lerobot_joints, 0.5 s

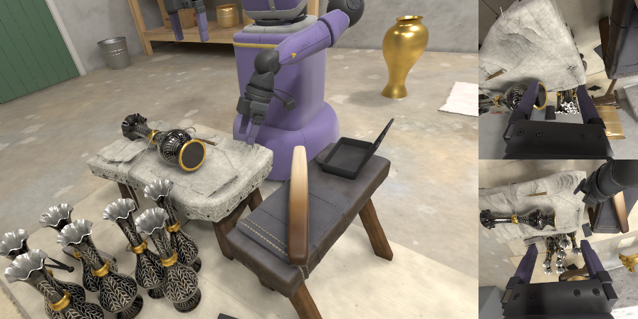R joints 102 10 -84 85 -99 93 -106, 432 30 589, 0 0 -100, 0 100 0, 68. L joints 29 29 -40 87 25 -51 -3, 406 128 346, 37 -20 -91, 61 79 8, 60. Torso joints 21. Camera 880 514 699, -61 -55 -57, -59 80 -13
{"right_j1.pos": 102.1, "right_j2.pos": 10.4, "right_j3.pos": -84.4, "right_j4.pos": 85.3, "right_j5.pos": -99.4, "right_j6.pos": 92.8, "right_j7.pos": -105.8, "right_grip.pos": 100, "left_j1.pos": 29.5, "left_j2.pos": 29.5, "left_j3.pos": -40.0, "left_j4.pos": 87.5, "left_j5.pos": 25.0, "left_j6.pos": -51.3, "left_j7.pos": -3.1, "left_grip.pos": 88, "t1.pos": 21.2}

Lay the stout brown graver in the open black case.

{"right_j1.pos": 102.1, "right_j2.pos": 10.4, "right_j3.pos": -84.4, "right_j4.pos": 85.2, "right_j5.pos": -99.4, "right_j6.pos": 92.8, "right_j7.pos": -105.8, "right_grip.pos": 100, "left_j1.pos": 35.3, "left_j2.pos": 27.2, "left_j3.pos": -49.7, "left_j4.pos": 85.1, "left_j5.pos": 31.8, "left_j6.pos": -51.2, "left_j7.pos": -19.3, "left_grip.pos": 88, "t1.pos": 21.2}
